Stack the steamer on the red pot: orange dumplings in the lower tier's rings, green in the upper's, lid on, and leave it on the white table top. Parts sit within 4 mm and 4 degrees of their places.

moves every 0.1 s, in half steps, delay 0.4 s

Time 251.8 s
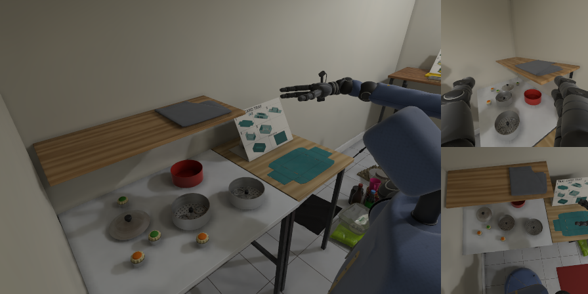C530 R578595529402507480482517597152t500408677i515590678m485590678e747602461

B477503493
B486502496
hold
hold
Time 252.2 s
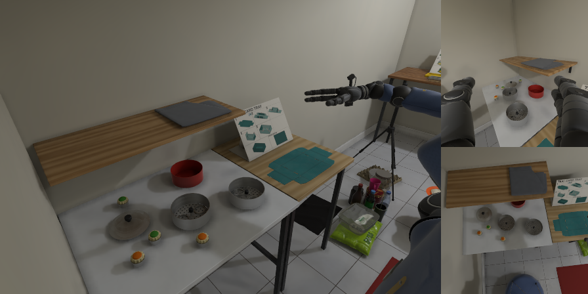C530 R599595515402507484485516598152t500408677i515590678m485590678e763602441

hold
hold
hold
hold
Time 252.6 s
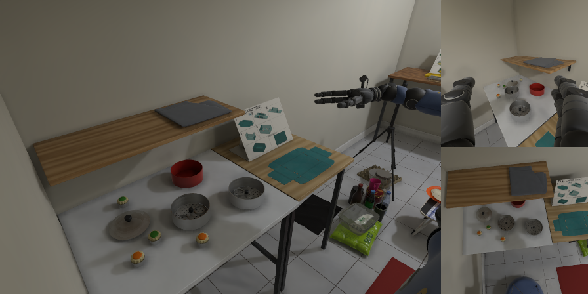C530 R604595512401507485486517598152t500408677i515590678m485590678e767602438

hold
hold
Rt500497499i500503499m500503499
Rt500489493i500511494m500511494
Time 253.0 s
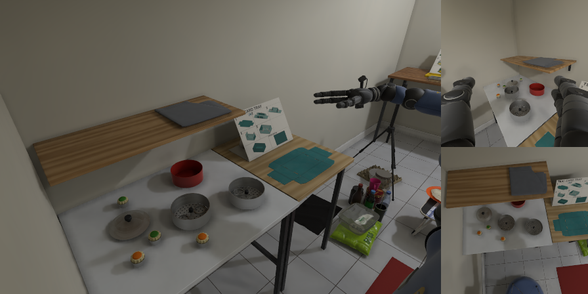C530 R604595512401507485486517598152t500408677i515590678m485590678e766602438

Rt500480487i500521488m500521488
Rt500477482i500521486m500521486
Rt500482485i500519486m500519486
Rt500490491i500511491m500511491
